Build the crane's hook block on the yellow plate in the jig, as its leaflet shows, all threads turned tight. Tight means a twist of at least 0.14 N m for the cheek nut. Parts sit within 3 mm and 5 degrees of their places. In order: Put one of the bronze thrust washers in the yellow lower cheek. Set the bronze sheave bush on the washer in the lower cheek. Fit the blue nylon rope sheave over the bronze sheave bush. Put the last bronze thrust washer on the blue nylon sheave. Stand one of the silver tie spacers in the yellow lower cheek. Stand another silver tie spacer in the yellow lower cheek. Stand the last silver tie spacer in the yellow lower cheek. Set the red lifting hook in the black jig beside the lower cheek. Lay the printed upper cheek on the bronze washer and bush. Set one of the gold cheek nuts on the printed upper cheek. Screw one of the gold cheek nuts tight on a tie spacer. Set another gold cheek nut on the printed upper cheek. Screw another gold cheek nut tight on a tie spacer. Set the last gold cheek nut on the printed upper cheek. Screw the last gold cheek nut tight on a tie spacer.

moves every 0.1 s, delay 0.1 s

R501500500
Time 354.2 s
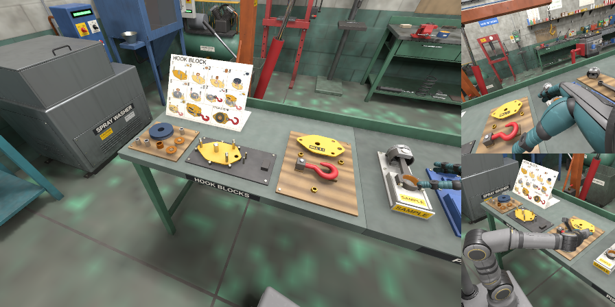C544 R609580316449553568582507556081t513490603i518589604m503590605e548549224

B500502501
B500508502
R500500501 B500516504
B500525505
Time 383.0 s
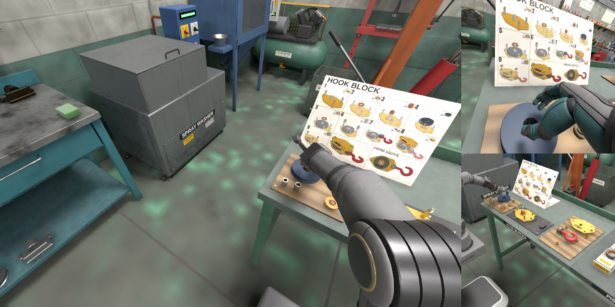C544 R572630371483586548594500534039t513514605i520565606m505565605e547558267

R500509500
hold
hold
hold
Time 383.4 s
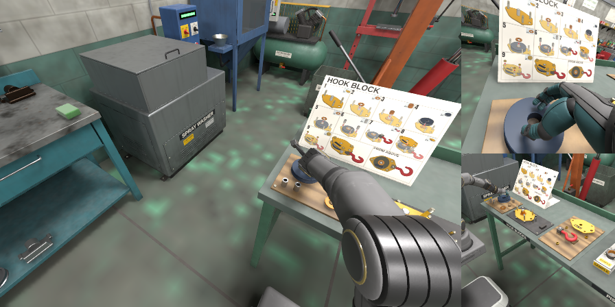C544 R571632372482586548594500535039t513514605i520565606m505565605e547558268

hold
Rt500495500i500507499m500503500
Rt500480499i500522496m500515499
Rt500466492i499533491m499529495
Rt500463486i498536486m498535490
Rt500473485i498525487m498530487
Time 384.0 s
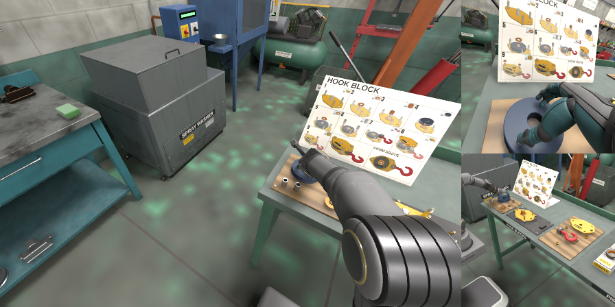C544 R571632372482586548594500535081t513489602i520591600m505586603e547558268

Rm499517491
Rm500509494
hold
R501500499
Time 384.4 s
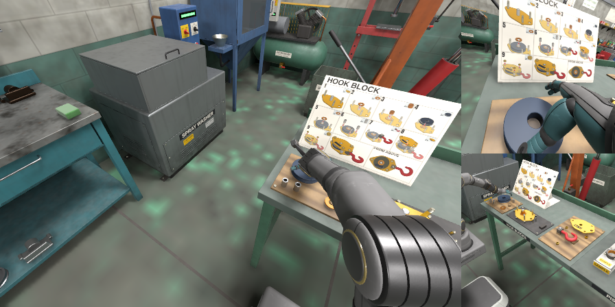C544 R571632372482586548594500535081t513469590i518610590m503609592e547558268

R501505498
R501511497
R500515497
R500515498
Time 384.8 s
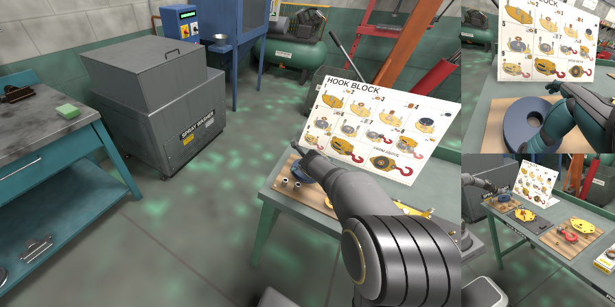C544 R572634371482586548594500535081t513469589i518610589m504610591e546559269

R500514499
R501513499
hold
hold
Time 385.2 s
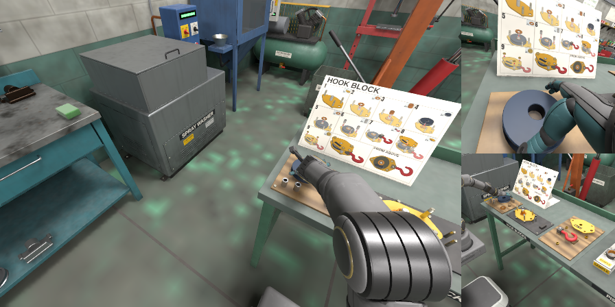C544 R571639371482586548594500535081t513469589i518610589m504610591e545560270

hold
hold
R501500500t500502502i500497502m500497502
Rt500504504i500495504m500495504
Rt500504504
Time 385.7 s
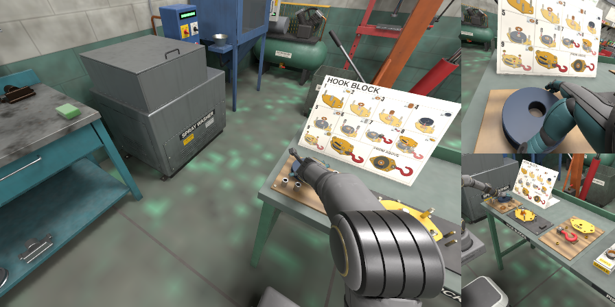C544 R571640371482586548594500535081t513471591i518608591m504608593e545560271

R501500500t500504503i500496503m500496504
Ri500496504m500496504
Rt500501500i500501500m500495503
Rt500497497m500494504
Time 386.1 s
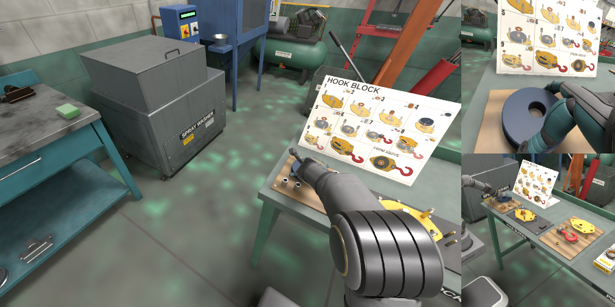C544 R571640371482586548594500535081t513473593i518605594m504603597e545560271

Rt500502501i500496502m500498500
Rt500511506i499490505m500496501
Rt500519510i499484507m500493501
Rt500520509i499484506m500491502
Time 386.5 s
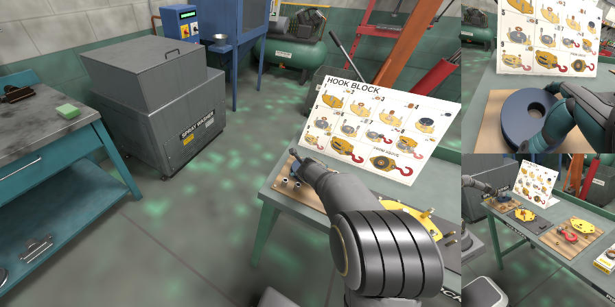C544 R571640371482586548594500535081t514477595i518601596m504601598e545560271

Rt499515507i500486505
Rt499512505i500488505
Rt498512505i499487505
Rt499513506i499487506m500492503
